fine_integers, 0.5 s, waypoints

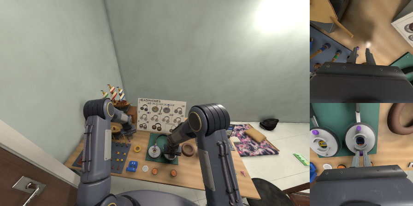R 397 -59 58, 0 0 -100, 0 -100 0, 11. L 517 273 41, 0 0 -100, 52 -85 0, 26. Base. Camera 59 11 809, 77 9 -63, 12 -99 0
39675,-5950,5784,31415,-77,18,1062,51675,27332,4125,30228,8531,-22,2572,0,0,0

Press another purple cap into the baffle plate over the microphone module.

39606,-5883,3921,31458,-80,-2,0,50649,27969,1478,30200,8462,-35,2572,21,-1,0
